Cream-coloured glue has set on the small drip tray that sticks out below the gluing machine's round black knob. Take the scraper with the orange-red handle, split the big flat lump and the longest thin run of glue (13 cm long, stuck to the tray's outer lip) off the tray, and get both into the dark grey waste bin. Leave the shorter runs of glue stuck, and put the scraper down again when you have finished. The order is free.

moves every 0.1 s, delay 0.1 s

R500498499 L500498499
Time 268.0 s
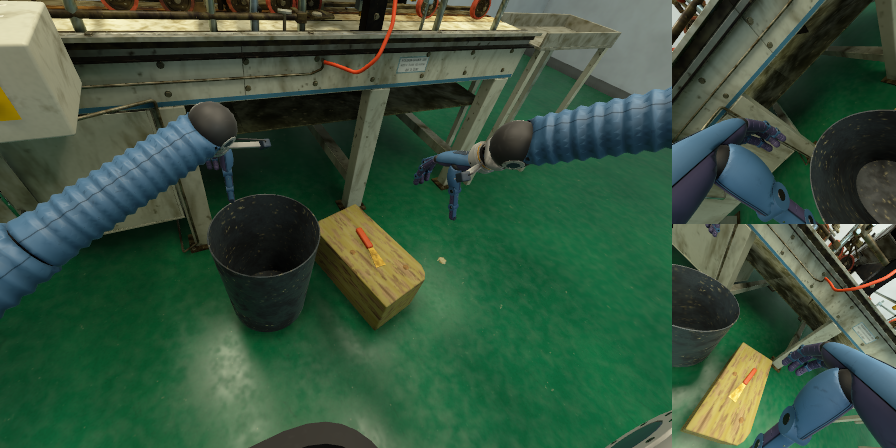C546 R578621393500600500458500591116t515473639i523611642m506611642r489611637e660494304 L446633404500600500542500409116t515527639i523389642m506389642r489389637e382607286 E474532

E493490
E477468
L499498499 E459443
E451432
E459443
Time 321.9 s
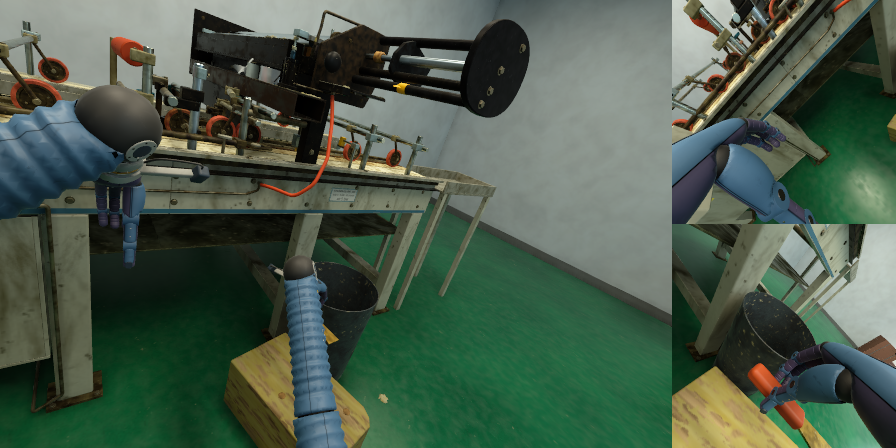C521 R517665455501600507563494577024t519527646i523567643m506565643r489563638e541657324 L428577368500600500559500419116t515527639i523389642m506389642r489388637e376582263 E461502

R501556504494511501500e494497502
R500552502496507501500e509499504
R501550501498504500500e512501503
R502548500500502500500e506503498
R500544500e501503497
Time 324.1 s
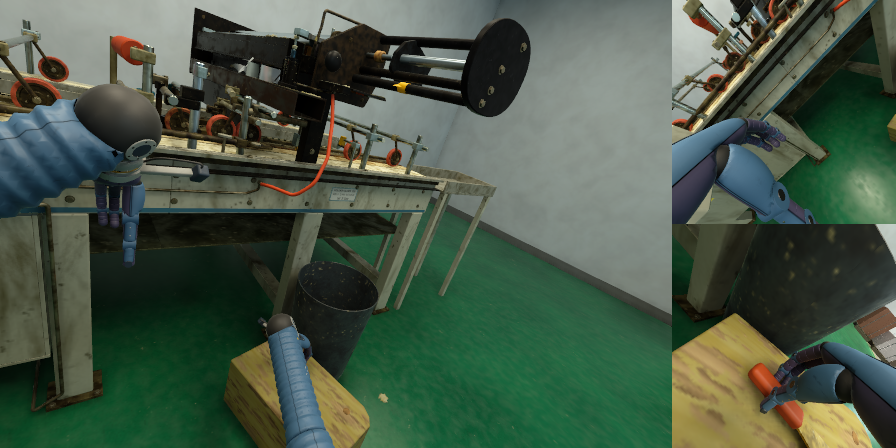C521 R518718456500600501573499569024t519527646i524567644m506565643r489564638e543659322 L428577368500600500559500419116t515527639i523389642m506389642r489388637e376582263 E461502

Rt500510500i499493498m500496499r500498499
Rt500499500i500501500m501500500r500501500
R500499500499500500500m500501500
Ri500501500r500501500
Rt500501500m500501500r500501500
Rt500499500i500502499m500503499r500503500
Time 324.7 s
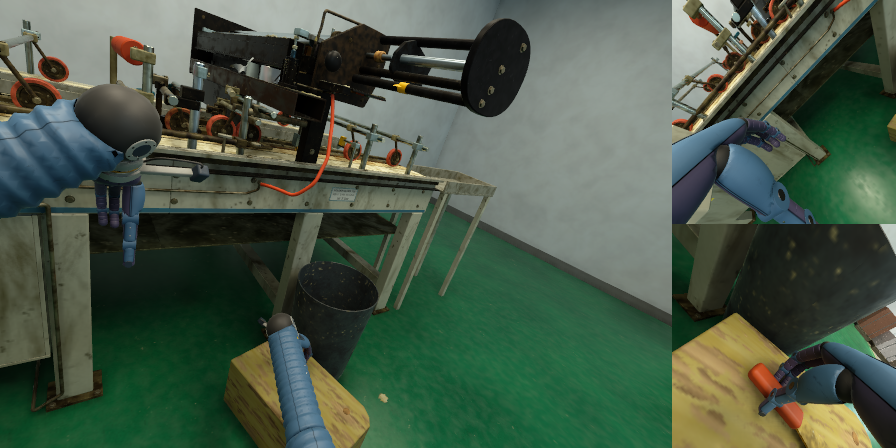C521 R518718456500600500573500569030t519523646i524570644m506567644r488565638e543658322 L428577368500600500559500419116t515527639i523389642m506389642r489388637e376582263 E461502

Rt499493500i500505499m500506499r500507499
R500497499t497486499i499507499m500508499r501509499
Rt496482497i499504499r501507499
Rt497489498m500502500
Rt498498499i500499500
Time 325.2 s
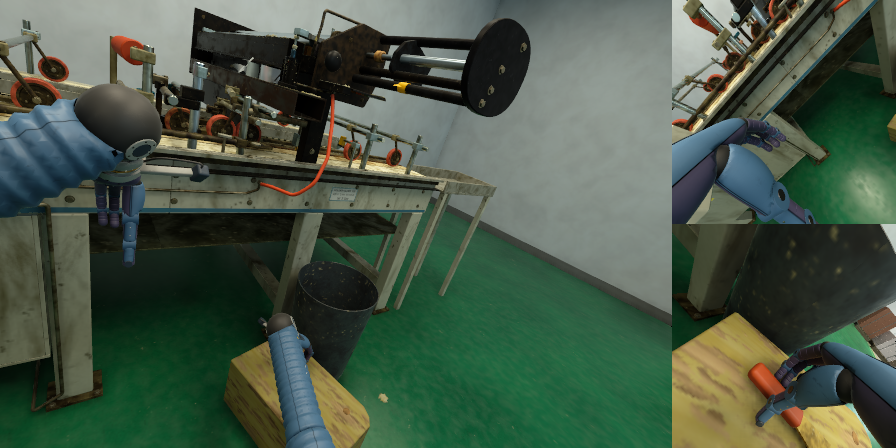C521 R518718456500600500573500569055t516506644i523576642m506576642r489575637e543658322 L428577368500600500559500419116t515527639i523389642m506389642r489388637e376582263 E461502

hold
Rt500502500
R500496499
R500490499
R500484500
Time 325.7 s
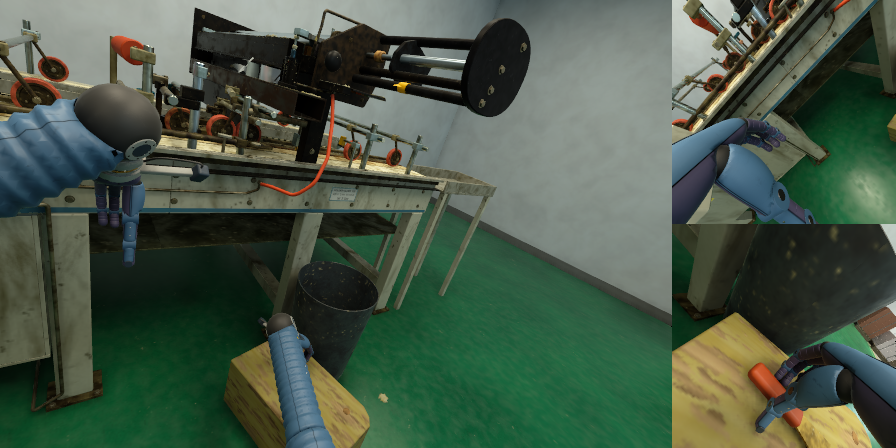C521 R518718456500600500573500569053t515508644i523575642m506576643r489576637e543659322 L428577368500600500559500419116t515527639i523389642m506389642r489388637e376582262 E461502

R501474500
R501466500501499499500
R502457501501496499500
R504451503501493499500
R507446504502490499500
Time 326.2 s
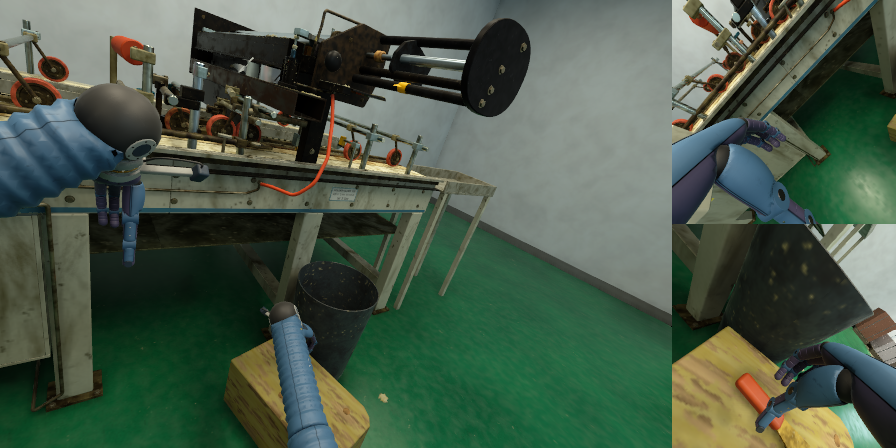C521 R518701456501600501570499572053t515508644i523575642m506576643r489576637e545659322 L428577368500600500559500419116t515527639i523389642m506389642r489388637e376582262 E461502

R507443504503489499500
R507441504503488499500
R507441505503487499500e516493511
R510444507503487498500
R511449508503487498500
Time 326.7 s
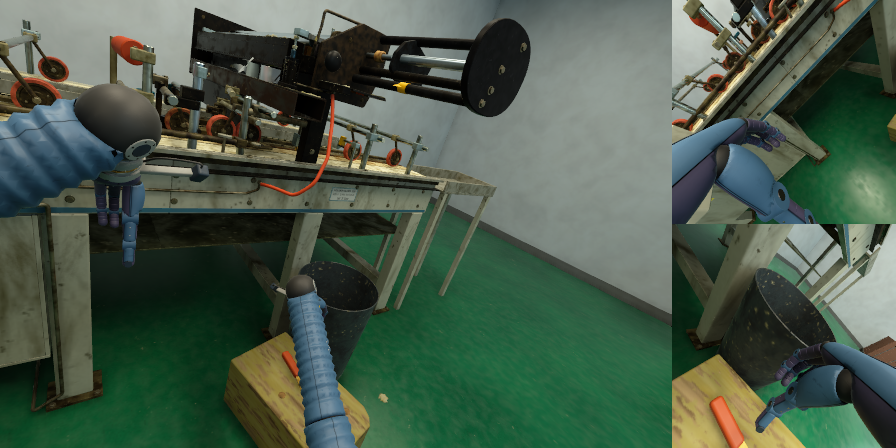C521 R522672460502600507552493585053t515508644i523575642m506576643r489576637e553657326 L428577368500600500559500419116t515527639i523389642m506389642r489388637e376582262 E461502

R516458511504486499500
R522468515504485499500
R528480519504483498500
R532488522505482498500
R531493521505484499500
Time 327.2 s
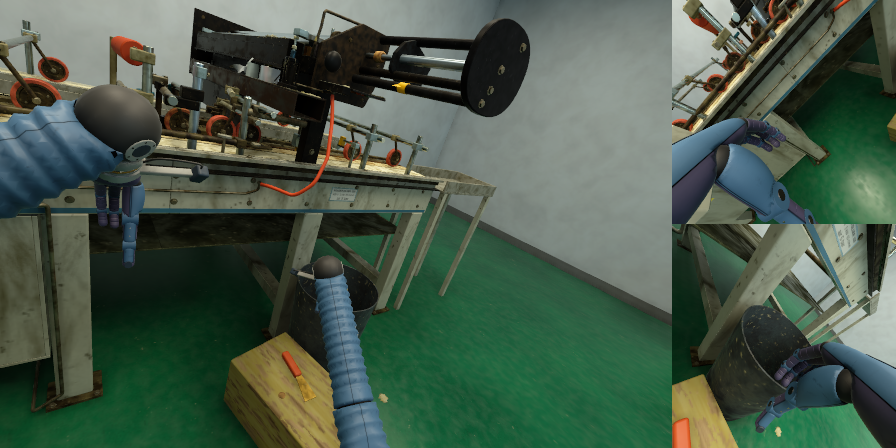C521 R533655468503599515526485595053t515508644i523575642m506576643r489576637e568653331 L428577368500600500559500419116t515527639i523389642m506389642r489388637e376582262 E461502

R528495519504486499500
R520496514503490499500
R513496508502494500500
R506497503501497500500
R502497501501499500500
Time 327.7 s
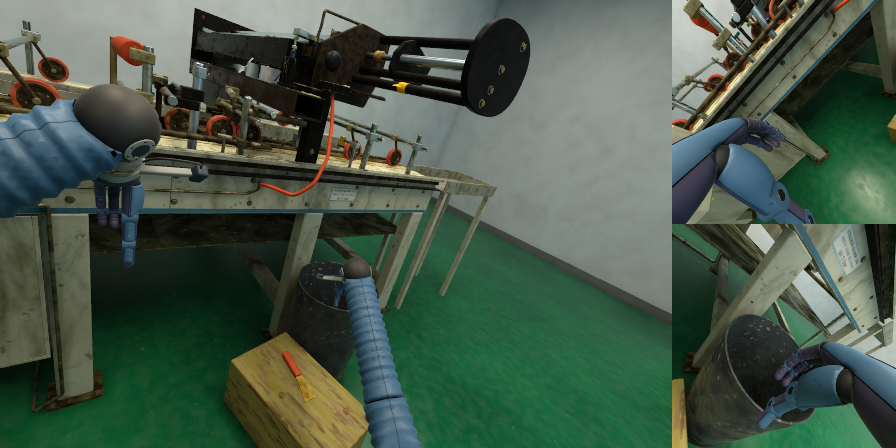C521 R544654476502598520507480598053t515508644i523575642m506576643r489576637e577650333 L428577368500600500559500419116t515527639i523389642m506389642r489388637e376582262 E461502

hold
R500498499
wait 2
R500497500
R501498500
hold
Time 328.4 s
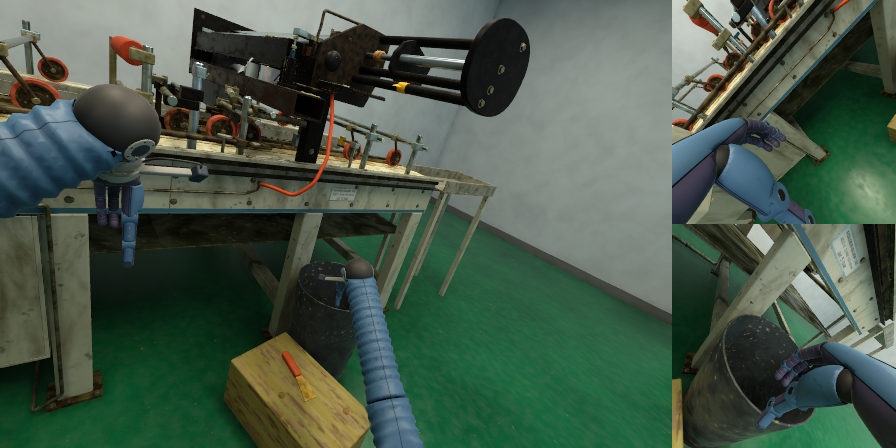C521 R545654477502598521506479598053t515508644i523575642m506576643r489576637e577650333 L428577368500600500559500419116t515527639i523389642m506389642r489388637e376582262 E461502

hold
hold
R500500500t500503501i500496500m500496500r500497500
R500505500t500505501i500494500m500494500r500495500
R500513499t500504500i500494500m500494500
R500519499t500503500i500494500m500494500r500495500
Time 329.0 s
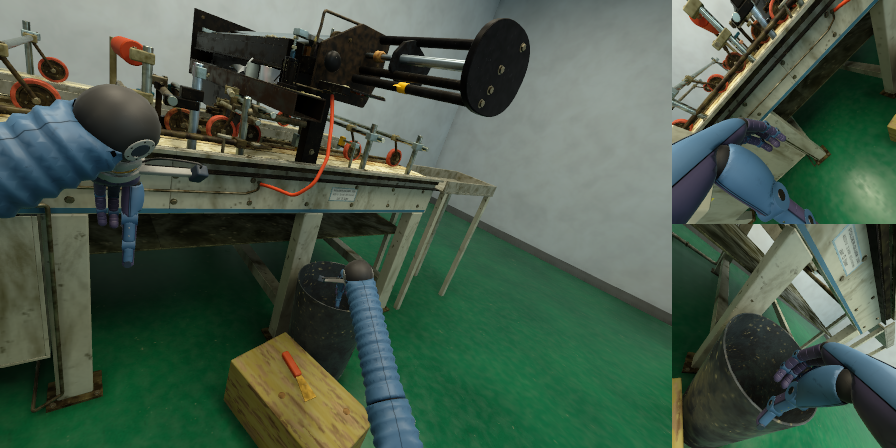C521 R545659477502598521506479598042t515512644i523569642m506569643r489571637e577651332 L428577368500600500559500419116t515527639i523389642m506389642r489388637e376582262 E461502

R500524500t500503500i500494500m500494500r500495500
R500527500t500504500i500494500m500494500r500495500
R500529500t500504500i500494500m500494500r500495500
R501529500t500504500i500494500m500494500r500495500
R501527500t500505500i500494500m500494500r500495500
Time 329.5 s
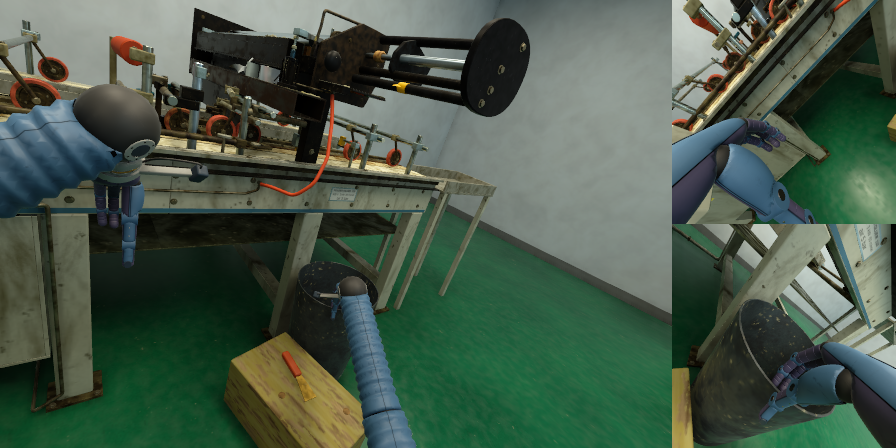C521 R545673477502598521506479598027t515517645i523560642m506560643r489563637e577654328 L428577368500600500559500419116t515527639i523389642m506389642r489388637e376582262 E461502

R501526500t500505500i500494500m500494500r500495500
R500522500t500505500i500494500m500494500r500495500
R500518500t500505500i500494500m500494500r500495500
R500513500t500505500i500494500m500498500r500495500
R500512500t500505499i499499499m499498498r500495500
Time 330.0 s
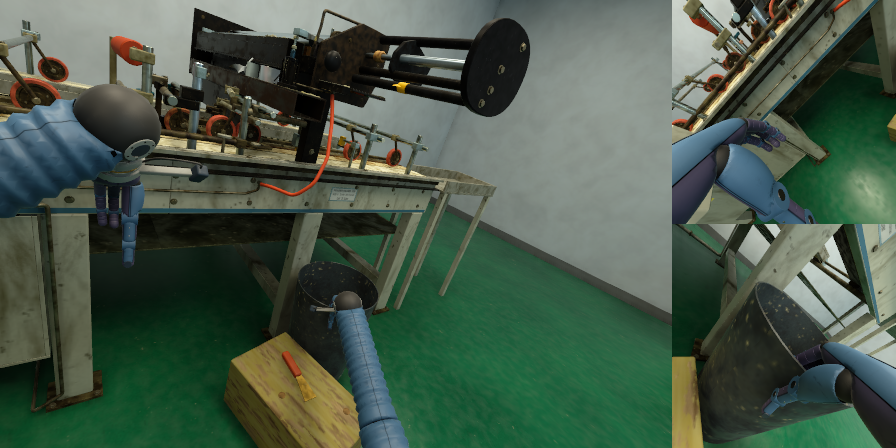C521 R545686478502598521506479598011t515526644i524551643m506553643r489555638e576656327 L428577368500600500559500419116t515527639i523389642m506389642r489388637e376582262 E461502

R499510499t500504500i499500499r500501500
R500507499t500501500i499496499m500498499r500499500
R500503499t500513500i498488496m500494498r500497499
R500500499t501528497i496482492m500490496r500495498
R500499499t503538493i495478488m499488494r501493497
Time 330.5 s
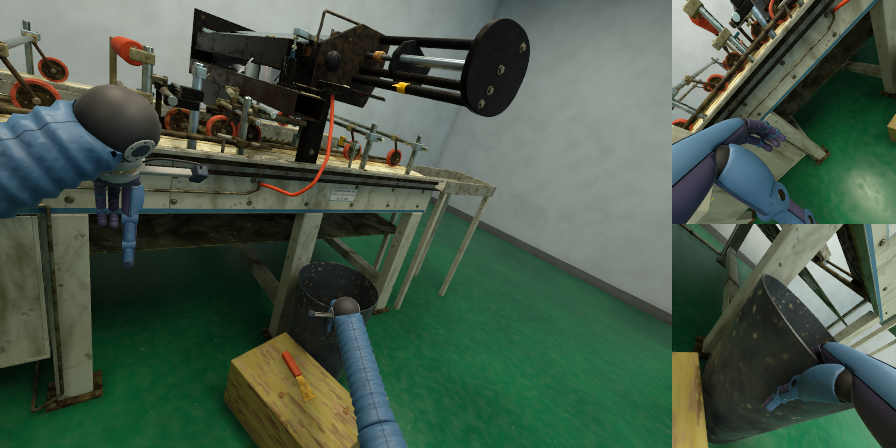C521 R545689478502598521506479598004t515532645i523550643m506552642r489554638e575656326 L428577368500600500559500419116t515527639i523389642m506389642r489388637e376582262 E461502

Rm499488494
R501498499i495477488m500487494
R501496499500500500500r500493497
R503492499501500500500
R505486499502501500500
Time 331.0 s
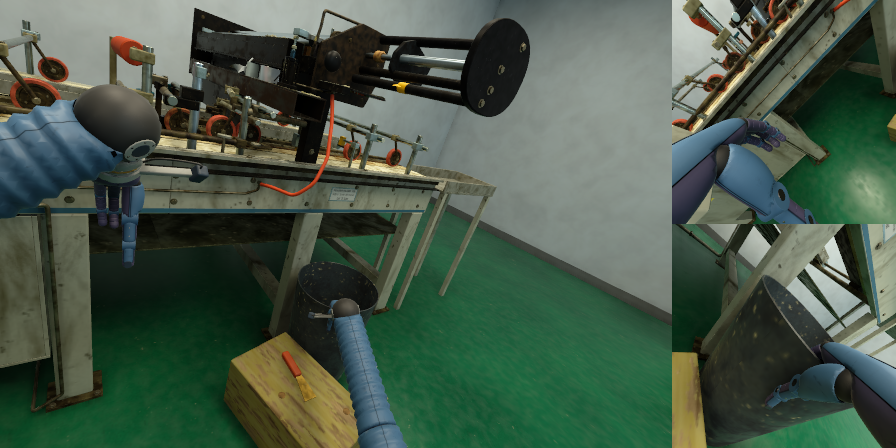C521 R545689478502597524505476597001t515535645i525549643m507552642r490554637e576657325 L428577368500600500559500419116t515527639i523389642m506389642r489388637e376582262 E461502

R507479499504501500500 L500497498
R507474499506500500500
R509471499505500500500
R511464499505500500500t503535493i494482491m498491496e511497501
R512455500t504538493i495485492m499494497r500497499e513494504
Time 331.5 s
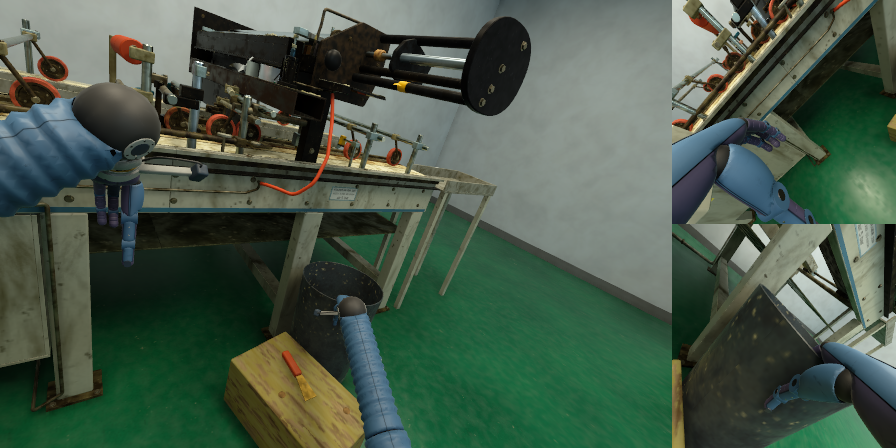C521 R550679478502595530506470595001t514529645i523544641m506546641r490550636e581657323 L428576367500600500559500419116t515527639i523389642m506389642r489388637e375582262 E461502

R514451501
R514449501504500500500i496488493m500497498r500499500
R515450501503500500500
R516450501503500500500
R516450501503501499500
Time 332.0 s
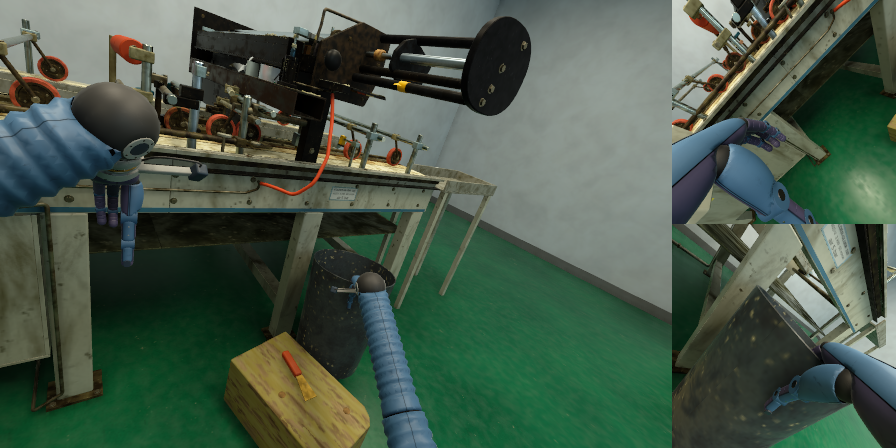C521 R559653479501597526506474596001t513529645i520544641m506546641r489551636e587650330 L428576367500600500559500419116t515527639i523389642m506389642r489388637e375582262 E461502

R516450501503501499500
R515450501503500500500
R514455501503500500500
R511461501t507540492r500498500
R508471500
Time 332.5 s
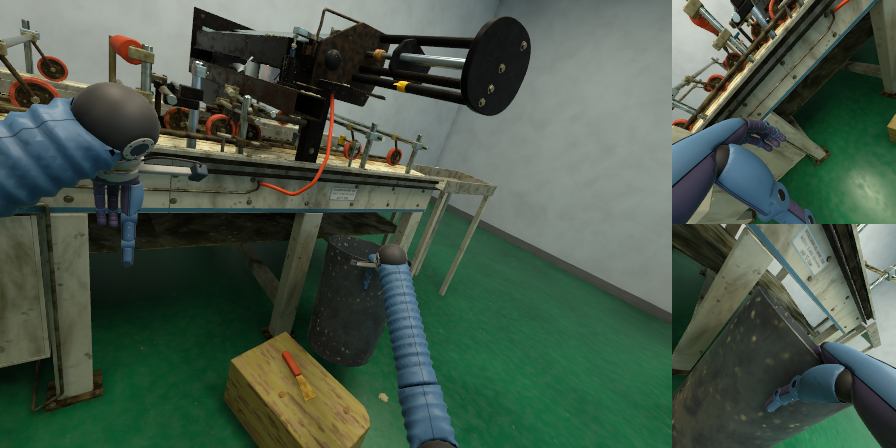C521 R565635480501598522506478597001t513529645i520544641m506546641r489550636e590641338 L428576367500600500559500419116t515527639i523389642m506389642r489388637e375582262 E461502

R505479499506500499500
R502487499507500499500
R501491499508500499500
hold
R500493499507500499500
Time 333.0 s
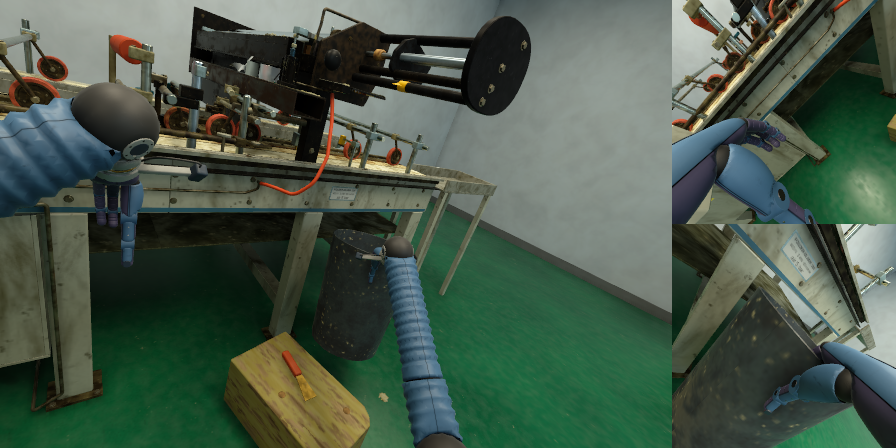C521 R566631480502597524506476597001t514529645i520544641m506546641r489550637e591640338 L428576367500600500559500419116t515527639i523389642m506389642r489388637e375582262 E461502

Rt506540492i499488494m500497498r500497499
R500492498507500500500
R502488499
R504482500506499499500i498490495
R506472500506498499500
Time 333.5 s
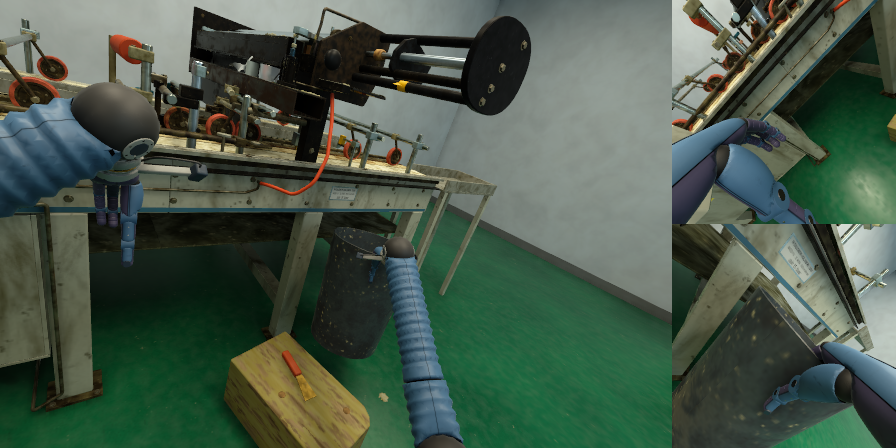C521 R568627480502597525505475597002t515529645i523544641m506546641r489549637e592639339 L428576367500600500559500419116t515527639i523389642m506389642r489388637e375582262 E461502

R506465498505497499500
R502462492505496500500
R495463485505496500500
R485470475506495500500
R476478466506494500500
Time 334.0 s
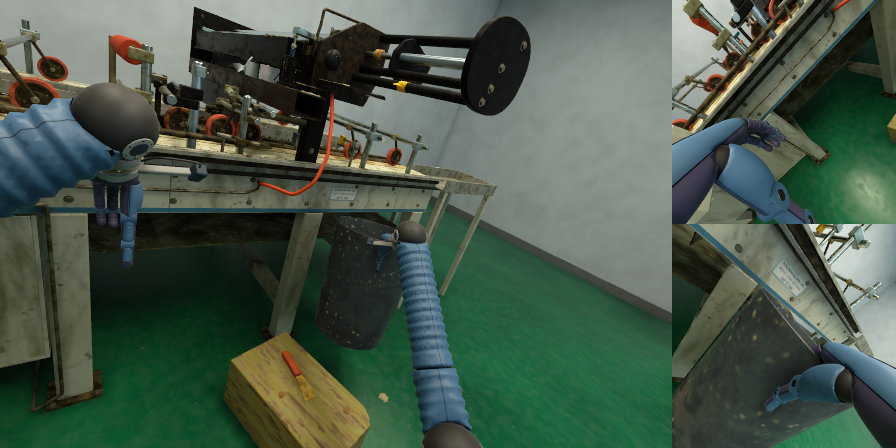C521 R566614475500597525499475597001t515529645i523545641m506547641r489549637e595636341 L428577367500600500559500419116t515527639i523389642m506389642r489388637e375582262 E461502

R467487458505494500500
R462491454504494500500
R459494451504493500500
R459494451505493500500i497490495m500498499
R459494451505494500500
